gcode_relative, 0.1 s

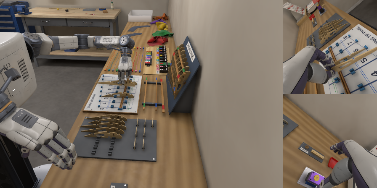R 450 -396 262, 0 -1 -100, 100 0 0, 96, tips 15 -12 123, 21 106 124, 4 106 125, -13 107 122, -28 104 102. L 515 294 88, 0 -6 -100, 0 100 -6, 0, tips 15 -40 124, 25 -53 125, 7 -54 125, -10 -42 56, -22 -42 51. Base. Camera 691 -707 646, -6 84 -54, 100 7 1

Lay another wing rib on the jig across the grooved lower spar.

T2 G91 G1 X0.3 Y23.3 Z-0.3 A0.0 B0.0 C0.0 S0.2
